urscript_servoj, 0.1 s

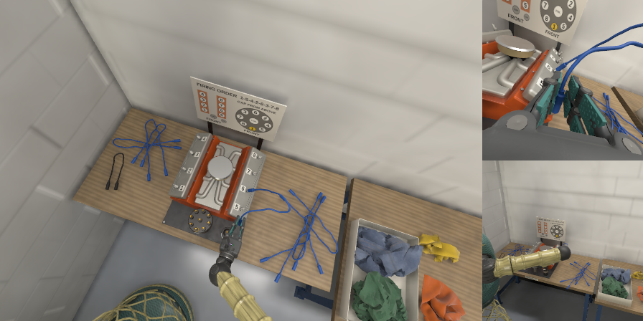R joints 94 25 46 110 -18 61 124, 804 35 222, 88 40 -25, 43 -90 8, 15. Torso joints 821. Base. Camera 638 -45 1303, 32 25 -91, 71 -70 6
servoj([1.6465, 0.4285, 0.8031, 1.9164, -0.3163, 1.0639, 2.1666])
rq_move(220)
set_torso([0.821])
set_base([0.000, 0.000, 0.0000])

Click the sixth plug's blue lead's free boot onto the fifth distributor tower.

servoj([1.6470, 0.4398, 0.8162, 1.9979, -0.4776, 1.0704, 2.1904])
rq_move(254)
set_torso([0.819])
set_base([0.000, 0.000, -0.0001])
